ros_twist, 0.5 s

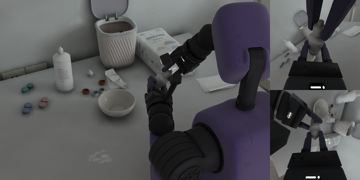R 396 -22 226, 50 34 -80, 79 19 58, 20. L 426 -1 178, 90 -44 5, -34 -77 -54, 34. Camera -421 502 866, 72 -37 -59, -46 -89 0

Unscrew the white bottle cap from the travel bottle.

right_twist: {linear: {x: -0.001, y: -0.001, z: -0.001}, angular: {x: 0.19, y: 0.15, z: -0.33}}
right_gripper: {position: 0.035}
left_twist: {linear: {x: 0.000, y: 0.000, z: 0.000}, angular: {x: 0.00, y: 0.00, z: 0.00}}
left_gripper: {position: 0.030}
